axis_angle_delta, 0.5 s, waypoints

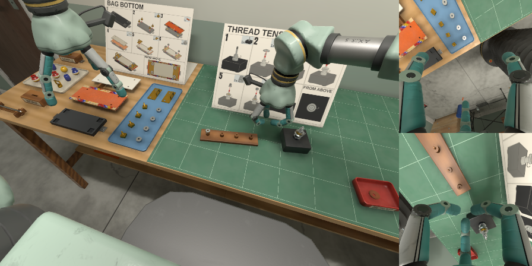R 548 -41 901, 0 0 -100, 67 -74 0, 22, tips 0 -19 133, 17 9 133, -16 9 133. L 360 379 1070, 0 0 -100, 0 -100 0, 142, tips 0 82 147, 71 -41 147, -71 -41 147. Base. Camera 99 27 1332, 60 20 -77, 32 -95 0

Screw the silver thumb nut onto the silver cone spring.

right position: -3.9 17.8 -4.9; rotation: 0.89 -0.44 -0.11 0.2; gripper: 2.2; thumb: 0.0 0.0 0.0; index: 0.0 0.0 0.0; middle: 0.1 0.0 0.0
left position: 0.0 0.0 0.0
base: 0.0 0.0 0.0
